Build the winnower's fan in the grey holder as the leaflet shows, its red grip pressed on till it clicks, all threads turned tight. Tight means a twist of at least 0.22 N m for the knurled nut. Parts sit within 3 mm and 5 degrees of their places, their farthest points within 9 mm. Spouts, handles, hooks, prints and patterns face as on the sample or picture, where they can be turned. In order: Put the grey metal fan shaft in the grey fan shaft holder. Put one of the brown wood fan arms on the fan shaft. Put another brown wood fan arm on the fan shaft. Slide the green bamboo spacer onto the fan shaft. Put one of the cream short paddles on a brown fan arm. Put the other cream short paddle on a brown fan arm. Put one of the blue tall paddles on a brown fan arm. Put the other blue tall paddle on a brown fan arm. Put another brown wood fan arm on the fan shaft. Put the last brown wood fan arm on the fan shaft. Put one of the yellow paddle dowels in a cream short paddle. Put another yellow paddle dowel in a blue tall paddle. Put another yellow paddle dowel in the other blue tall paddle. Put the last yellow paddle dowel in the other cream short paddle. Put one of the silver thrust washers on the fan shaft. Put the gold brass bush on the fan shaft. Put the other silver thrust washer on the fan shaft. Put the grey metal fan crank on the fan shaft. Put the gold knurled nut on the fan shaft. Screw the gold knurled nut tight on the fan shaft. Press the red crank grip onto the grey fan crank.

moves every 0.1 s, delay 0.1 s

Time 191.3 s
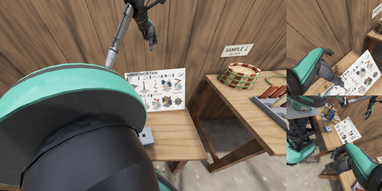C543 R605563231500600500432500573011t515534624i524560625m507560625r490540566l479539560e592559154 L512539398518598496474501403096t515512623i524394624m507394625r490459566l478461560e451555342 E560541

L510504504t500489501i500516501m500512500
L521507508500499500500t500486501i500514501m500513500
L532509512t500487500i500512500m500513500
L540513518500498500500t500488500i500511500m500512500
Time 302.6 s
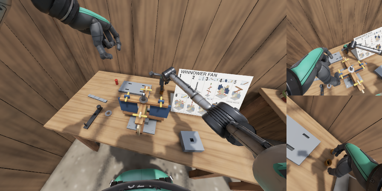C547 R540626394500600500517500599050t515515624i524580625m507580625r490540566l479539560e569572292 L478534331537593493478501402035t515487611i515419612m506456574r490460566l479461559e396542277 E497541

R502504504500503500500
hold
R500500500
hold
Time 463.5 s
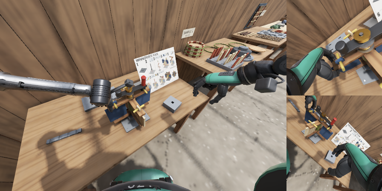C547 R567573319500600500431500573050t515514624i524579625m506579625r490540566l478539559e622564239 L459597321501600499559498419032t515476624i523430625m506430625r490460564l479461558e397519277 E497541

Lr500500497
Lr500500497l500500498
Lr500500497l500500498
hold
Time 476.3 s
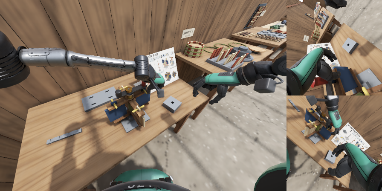C547 R567573319500600500431500573050t515514624i524579625m506579625r490540566l478539559e622564239 L515590344483595525417500445042t515482624i524425625m506425625r490460566l479461560e426520294 E497541

L499509502
L499504502
L498501503
L497500503
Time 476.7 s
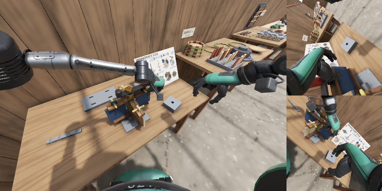C547 R567573319500600500431500573050t515514624i524579625m506579625r490540566l479539559e622564239 L515593345483595525417500445042t515482624i524425625m506425625r490460566l479461560e426521294 E497541

L497499503
hold
L499499502
hold
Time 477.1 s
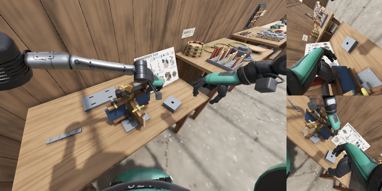C547 R567573319500600500431500573050t515514624i524579625m506579625r490540566l478539559e622564239 L514594346483595525417500445042t515482624i524425625m506425625r490460566l479461560e426521294 E497541

L499500501
hold
hold
hold
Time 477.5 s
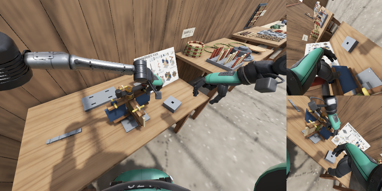C547 R567573319500600500431500573050t515514624i524579625m506579625r490540566l478539559e622564239 L513594346483595525417500445042t515482624i524425625m506425625r490460566l479461560e426521294 E497541

hold
hold
hold
L501495499
L502489498
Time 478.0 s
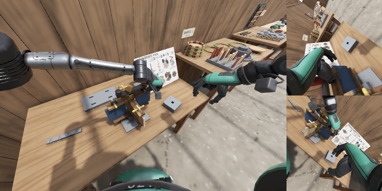C547 R567573319500600500431500573050t515514624i524579625m506579625r490540566l478539559e622564239 L513594346483595525417500445042t515482624i524425625m506425625r490460566l479461560e426521294 E497541

L503479496
L503471493
L500461489e494479494
L495455485e489476490
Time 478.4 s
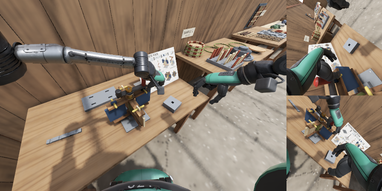C547 R567573319500600500431500573050t515514624i524579625m506579625r490540566l479539559e622564239 L514584344483595525416500445042t515482624i524425625m506425625r490460566l479461560e425517293 E497541

L488451481e482475486
L481454479e476478483
L475454479e471479479
L470458478e469484477
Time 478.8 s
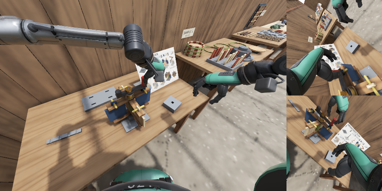C547 R567573319500600500431500573050t515514624i524579625m506579625r490540566l478539559e622564239 L509565337484595526416500445042t515482624i524425625m506425625r490460566l479461560e418508288 E497541

L466461479e466488474
L463462481
L460464483
L458466485
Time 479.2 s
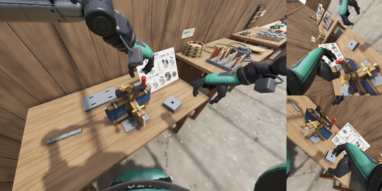C547 R567573319500600500431500573050t515514624i524579625m506579625r490540566l478539559e622564239 L495549329484595526416501445042t515482624i524425625m506425625r490460566l479461560e405503277 E497541

L456468488
L454468491e472503468
L453469494
L452470497
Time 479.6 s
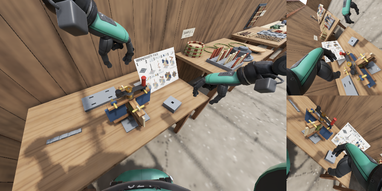C547 R567573319500600500431500573050t515514624i524579625m506579625r490540566l478539559e622564239 L478536324484595526416501445042t515482624i524425625m506425625r490460566l479461560e392504265 E497541

L451471499
L451471500
L452470499
L455470497e491503481
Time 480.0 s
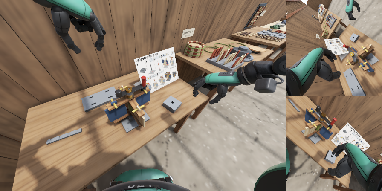C547 R567573319500600500431500573050t515514624i524579625m506579625r490540566l479539559e622564239 L458524323484595526417501445042t515482624i524425625m506425625r490460566l479461560e384508254 E497541

L462472495
L470475494
L480482496
L488489497
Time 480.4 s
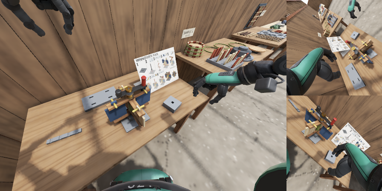C547 R567573319500600500431500573050t515514624i524579625m506579625r490540566l479539559e622564239 L443513321484595526417501445042t515482624i524425625m506425625r490460566l479461560e381509247 E497541

L495495499
hold
hold
hold
Re497505502
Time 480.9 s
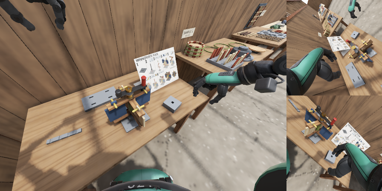C547 R567573319500600500431500573050t515514624i524579625m506579625r490540566l479539559e622564239 L441511321483595526417500445042t515482624i524425625m506425625r490460566l479461560e380509247 E497541

Re491516506
Re484525509
Re481528511
Re481524511
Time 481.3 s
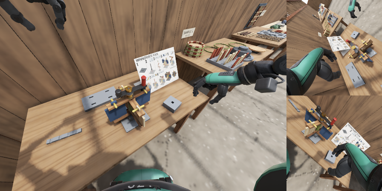C547 R567573319500600500431500573050t515514624i524579625m506579625r490540566l479539559e619570241 L441511321483595526417500445042t515482624i524425625m506425625r490460566l479461560e380509247 E497541

hold
R500499500
hold
hold
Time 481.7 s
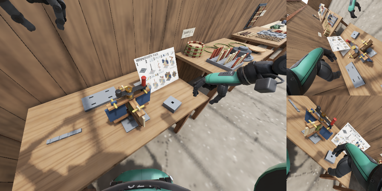C547 R567573319500600500431500573050t515514624i524579625m506579625r490540566l479539559e614576244 L441511321483595526417500445042t515482624i524425625m506425625r490460566l479461560e380509247 E497541

R496500502i500499500m500499500
R490500504t501512499i499495499m500495499r500500499l500500499
R481499509t500502500i500498500m500498500r500501500l501500500e499497515
R472496513t500507500i500496500m500497500e498494524
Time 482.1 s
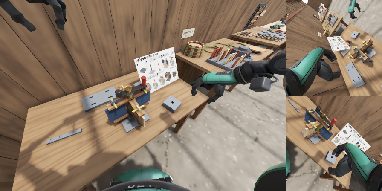C547 R564573320500600500431500573041t515520624i523576625m506576624r490540566l478539559e614575245 L441511321483595526417500445042t515482624i524425625m506425625r490460566l479461560e380509247 E497541

R463491518500501500500t501519496i499489499m500490498r500501498l500500498e495490536
R458486522500502500500t500503500i500499500m500499500r499500500l500500501e488490545
R455482524501503500500t500492501m500502501r500499501l500500501e479492550
R454480524501503500500
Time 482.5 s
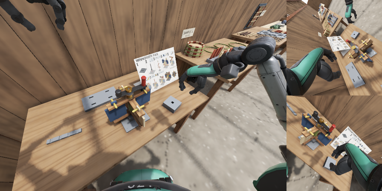C547 R549569328500600499433501574028t515529623i523572625m506572624r490541565l479539559e612572259 L441511321483595526417500445042t515482624i524425625m506425625r490460566l479461560e380509247 E497541

R454479523501503501500m500502501
R453480522
R452482522500502501500
R451485521500503500500
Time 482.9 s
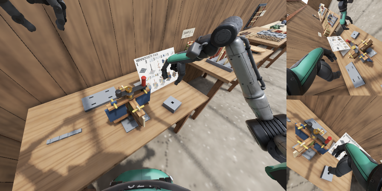C547 R530561337500600500435500576042t515518624i523575625m506575625r490540566l479539560e599569279 L441512321483595526417500445042t515482624i524425625m506425625r490460566l479461560e380509247 E497541

R450489520501503500500
R448493519501503500500
R448499518501503501500
R448504517501503501500
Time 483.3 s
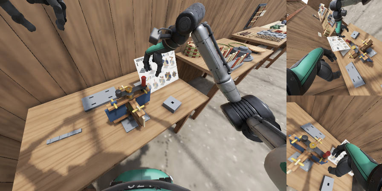C547 R510558346501600499439501579042t515518624i524575625m506575625r490540566l479539560e583563292 L441512321483595526417500445042t515482624i524425625m506425625r490460566l479461560e380509247 E497541

R449510516501503501500
R449515514
R451521512500502501500e469496507
R452526511500503500500e474494506
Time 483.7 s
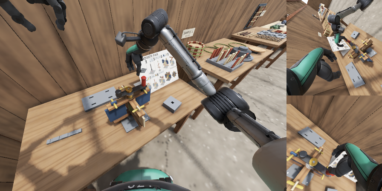C547 R489562352501600500441500581042t515518624i524575625m506575625r490540566l479539560e567561298 L441512321483595526417500445042t515482624i524425625m506425625r490460566l479461560e380509247 E497541

R455530510e474497503
R457533508501502501500
R460536507501502501500
R462537505500502501500
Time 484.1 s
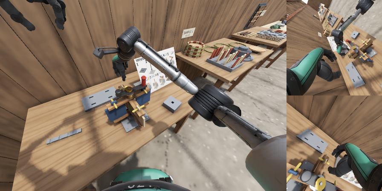C547 R471574356501600500444501583042t515518624i524575625m506575625r490540566l479539560e555559300 L441511321483595526417500445042t515482624i524425625m506425625r490460566l479461560e380509247 E497541

R467534504
R473528504e482501497
R482520503e490496500
R489511502e496495501
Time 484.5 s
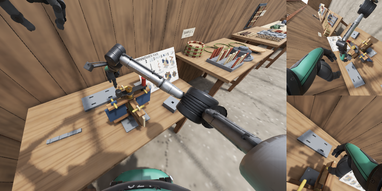C547 R459587358501600500445501584042t515518624i524575625m506575625r490540566l479539560e545560298 L441511321483595526417500445042t515482624i524425625m506425625r490460566l479461560e381509247 E497541

R494504500e499495501
R498502500e501496501
Re502497501
hold
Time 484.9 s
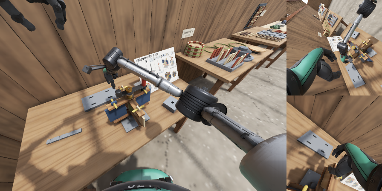C547 R456589358501600500445500584042t515518624i524575625m506575625r490540566l479539560e543558299 L441511321483595526417500445042t515482624i524425625m506425625r490460566l479461560e380509247 E497541

hold
hold
R500504499
R500509499
R500514500
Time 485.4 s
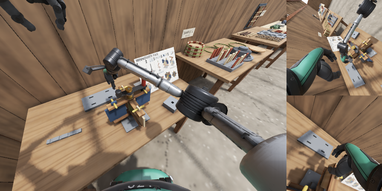C547 R456590358500600500445500584042t515518624i524575625m506575625r490540566l479539560e544558299 L441511321483595526417500445042t515482624i524425625m506425625r490460566l479461560e380509247 E497541

R500515500
R501513500501500500500
R502509501
R504504502
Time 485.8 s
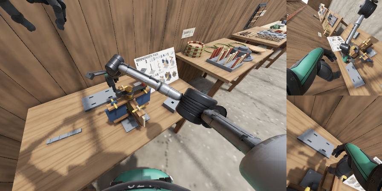C547 R457596358501600500445500584042t515518624i524575625m506575625r490540566l479539560e544560298 L441511321483595526417500445042t515482624i524425625m506425625r490460566l479461560e380509247 E497541

R504501502
R503499502
R502500502
R502500501
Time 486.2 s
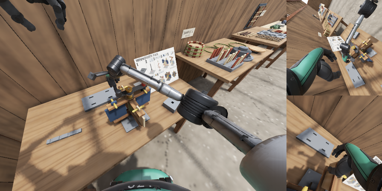C547 R458596359501600501445500584042t515518624i524575625m506575625r490540566l479539560e545561298 L441511321483595526417500445042t515482624i524425625m506425625r490460566l479461560e380509247 E497541

R502500501
hold
hold
hold
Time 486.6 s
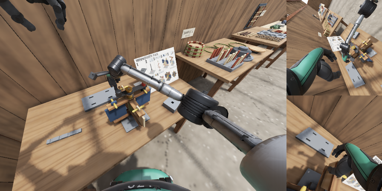C547 R458597359500600501445500584042t515518624i524575625m506575625r490540566l479539560e545561298 L441511321483595526417500445042t515482624i524425625m506425625r490460566l479461560e380509247 E497541

R499495499
R498489498
R496481497
R496474496
R500467497
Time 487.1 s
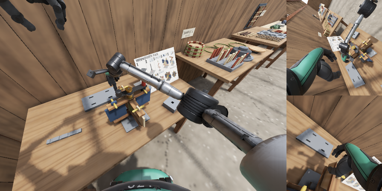C547 R458593359500600501445500584042t515518624i524575625m506575625r490540566l479539560e545560298 L441511321483595526417500445042t515482624i524425625m506425625r490460566l479461560e380509247 E497541

R507463498
R519460500e515485507
R529460500
R538463501
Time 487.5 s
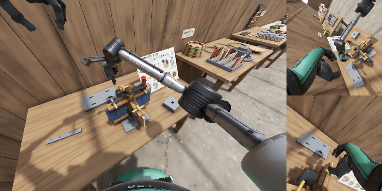C547 R460578358500600501445499584042t515518624i524575625m506575625r490540566l479539560e547554300 L441511321483595526417500445042t515482624i524425625m506425625r490460566l479461560e381509247 E497541

R542468501499500500500
R545473500
R545475498
R539478496
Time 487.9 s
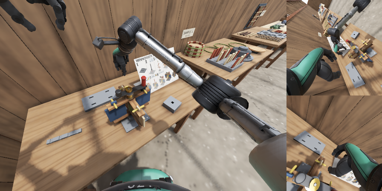C547 R477565358500600501446499584042t515518624i524575625m506575625r490540566l479539560e559552302 L441511321483595526417500445042t515482624i524425625m506425625r490460566l479461560e380509247 E497541

R530481496
R519486498
R511491499
R505495500
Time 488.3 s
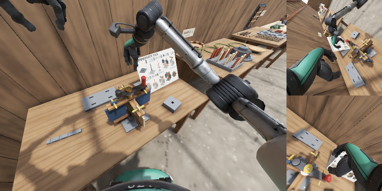C547 R489557357500600501446499584042t515518624i524575625m506575625r490540566l479539560e567551302 L441511321483595526417500445042t515482624i524425625m506425625r490460566l479461560e380509247 E497541

hold
R501499500
hold
hold
hold
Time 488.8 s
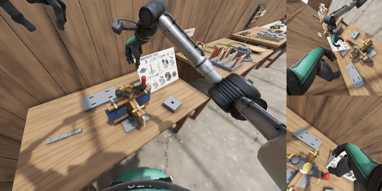C547 R491555357500600500446500584042t515518624i524575625m506575625r490540566l479539560e568550302 L441511321483595526417500445042t515482624i524425625m506425625r490460566l479461560e380509247 E497541

L501504499500498500500t500505500i500495500m500495500
L502509499499496500500
L502517499498492499500
L502523499498489498500
L501530498498485498500
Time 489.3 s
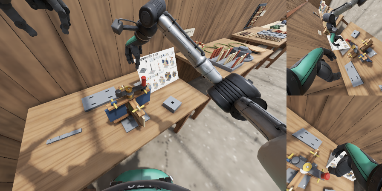C547 R491555357500600500446500584042t515518624i524575625m506575625r490540566l479539560e568550302 L442515321482596523420500440051t515486624i524420625m506420625r490460566l479461560e380510246 E497541

L500533498498482498500
L499534498498481497500
L498533499498481497500
L498532500498481497500
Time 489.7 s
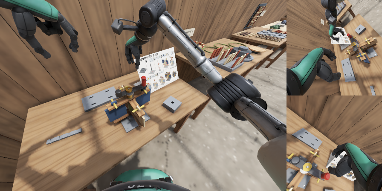C547 R491555357500600500446500584042t515518624i524575625m506575625r490540566l479539560e568550302 L442528319481597516436500423052t515487624i524420625m506420625r490460566l479461560e378514243 E497541

L498531501498481497500
L499530501498481497500e499503499
L500529501499481497500e500502501
L501528501499481496500e500502502
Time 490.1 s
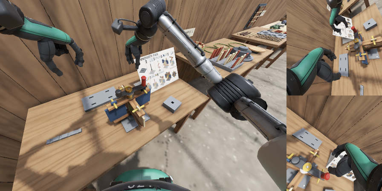C547 R491555357500600500446500584042t515518624i524575625m506575625r490540566l479539560e568550301 L441541319482598507459500409052t515487624i524420625m506420625r490460566l479461560e377517243 E497541

L502529501499481496500
L503529501499481496500
L504529502500481497500
L506528502500481497500
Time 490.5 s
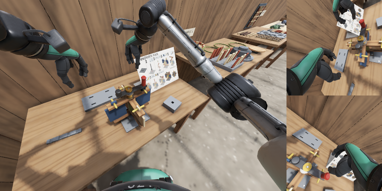C547 R491555357500600500446500584042t515518624i524575625m506575625r490540566l479539560e568550302 L442553319486599501485499401052t515487624i524420625m506420625r490460566l479461560e377518244 E497541

L507528502500481496500
L510528502501481496500
L511528502501481496500e510497522
L514528502501480496500e514495527
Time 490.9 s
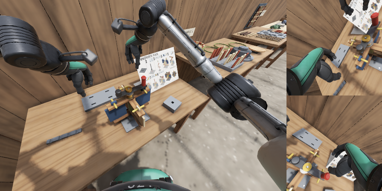C547 R491555357500600500446500584042t515518624i524575625m506575625r490540566l479539560e568550302 L445565320491600498512499401052t515487624i524420625m506420625r490460566l479461560e379518251 E497541

L515528502501480497500
L519528501501481497500
L520528501502482497500
L519526501502484497500
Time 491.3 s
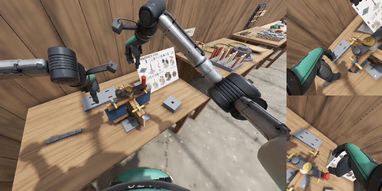C547 R491555357500600500446500584042t515518624i524575625m506575625r490540566l479539560e568550302 L451577320497600498539499408052t515487624i524420625m506420625r490460566l479461560e386517263 E497541

L516523501501486497500
L511516500501490498500
L507510500501494499500
L503505500
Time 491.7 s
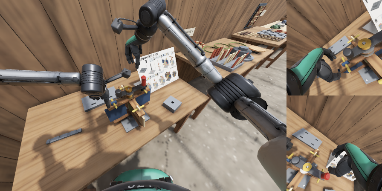C547 R491555357500600500446500584042t515518624i524575625m506575625r490540566l479539560e568550301 L458586321500600499556499417052t515487624i524420625m506420625r490460566l479461560e393520273 E497541

hold
hold
L500500500
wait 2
L500504500e502497501
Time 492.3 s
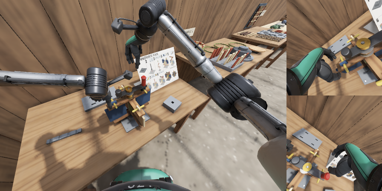C547 R491555357500600500446500584042t515518624i524575625m506575625r490540566l479539560e568550302 L459588321501600499558499419052t515487624i524420625m506420625r490460566l479461560e394520275 E497541

L500509500e502501502
Re503497500 L500514500e502504503
L499518499
L499515500
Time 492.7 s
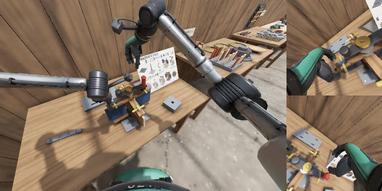C547 R491555357500600500446500584042t515518624i524575625m506575625r490540566l479539560e569550302 L459591321501600499558499419052t515487624i524420625m506420625r490460566l479461560e395521276 E497541

L500513499
hold
L500502500500499500500
hold
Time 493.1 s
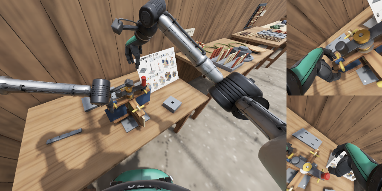C547 R491555357500600500446500584042t515518624i524575625m506575625r490540566l479539560e569549302 L459596321501600499558499419052t515487624i524420625m506420625r490460566l479461560e395523276 E497541

hold
Lt500496500i500503500m500503500
Lt500494500i500505500m500505500
Lt500494500i500505500m500505500
Lt500496500i500505500m500505500
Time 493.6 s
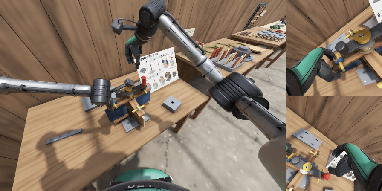C547 R491555357500600500446500584042t515518624i524575625m506575625r490540566l479539560e569549302 L458597321501600499559499419046t515484624i524423625m506423625r490460566l479461560e396523277 E497541

Lt500496500i500505500m500505500
Li500505500m500505500
Lt500496500i500505500m500505500
Lt500496500i500503500m500502500
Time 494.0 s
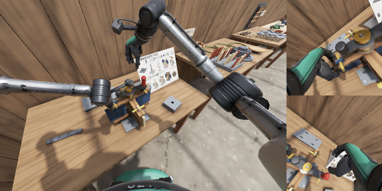C547 R491555357500600500446500584042t515518624i524575625m506575625r490540566l479539560e569549302 L458597321501600499559499419035t515479624i524429626m506429625r490460566l479461560e395523276 E497541

Lt500497499
Lt501489497i499506498m500505498r500500498l500500498
Lt501482496i499509498m499509497r500500497l501500497
Lt501481495i499510497r500500497
Li499511498m499510497r500500497l501499497
Lt502481495i499511497m500510497r500500497
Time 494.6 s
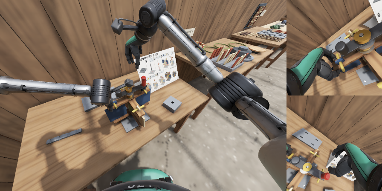C547 R491555357500600500446500584042t515518624i524575625m506575625r490540566l479539560e569549302 L458597321501600499559499419031t515477624i524431625m506430625r490460563l479461557e396523276 E497541

Lr500500497l500500498
Lr500500497l500500498
hold
Lr500499498l500499498
L500499500500501500500
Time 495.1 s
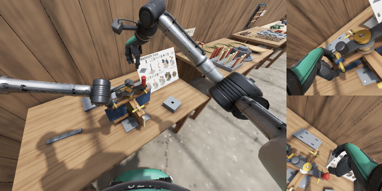C547 R491555357500600500446500584042t515518624i524575625m506575625r490540566l479539560e569549302 L458597321501600499559499419031t515477624i524431625m506431625r491460559l479460554e396523276 E497541

L499499501500502500500
L499499501500502500500r499499498l500499498
L499499501500502500500
hold
